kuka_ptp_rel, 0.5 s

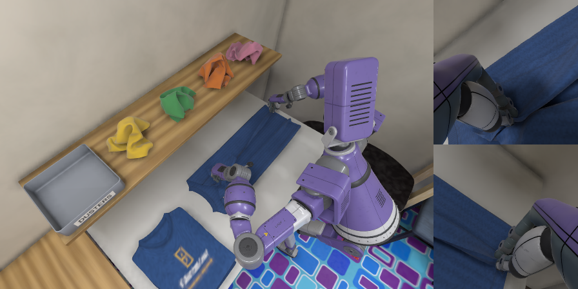R joints -48 106 71 125 50 -58 65, 505 -266 803, 0 1 -100, 100 -1 0, 0, tips 15 42 124, 22 52 126, 6 51 125, -13 47 122. L joints 101 81 -76 134 48 -65 62, 460 267 805, 0 0 -100, -100 1 0, 0, tips 13 -43 124, 22 -48 125, 4 -52 126, -13 -47 121. Torso joints 289. Base. Camera 163 658 1826, 36 -43 -83, -77 -64 0

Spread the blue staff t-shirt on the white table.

R: PTP_REL {A1 0.65, A2 -0.35, A3 0.19, A4 0.54, A5 0.69, A6 -0.58, A7 -0.34}
R: GRIP(36.2)
R: SET_thumb({thumb_x -5.4, thumb_y -56.0, thumb_z 20.8})
R: SET_index({index_x 2.3, index_y 41.8, index_z 10.6})
R: SET_middle({middle_x -0.7, middle_y 29.3, middle_z 5.9})
R: SET_ring({ring_x 0.6, ring_y 19.6, ring_z -0.2})
L: PTP_REL {A1 0.33, A2 0.39, A3 0.43, A4 0.38, A5 0.77, A6 -0.33, A7 -0.32}
L: GRIP(35.8)
L: SET_thumb({thumb_x -4.0, thumb_y 56.3, thumb_z 19.9})
L: SET_index({index_x 2.4, index_y -43.0, index_z 10.8})
L: SET_middle({middle_x -0.3, middle_y -29.9, middle_z 5.5})
L: SET_ring({ring_x 0.5, ring_y -19.8, ring_z 0.3})
